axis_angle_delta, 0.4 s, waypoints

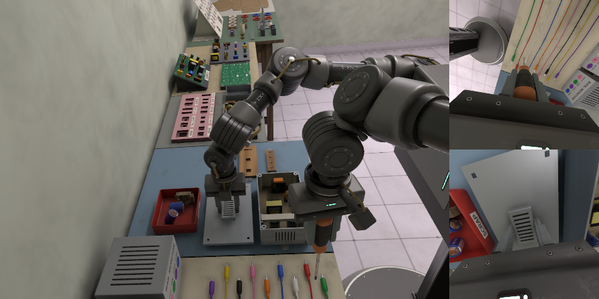R 618 -64 36, 0 0 -100, -100 -2 0, 39. L 420 224 271, 0 0 -100, 98 18 0, 29. Camera 528 615 782, 9 -79 -61, -99 -4 -10

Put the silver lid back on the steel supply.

right position: -0.1 0.0 5.3; rotation: 0.66 0.75 0.02 0.4; gripper: 0.0
left position: 0.0 -0.1 0.0; gripper: 0.0
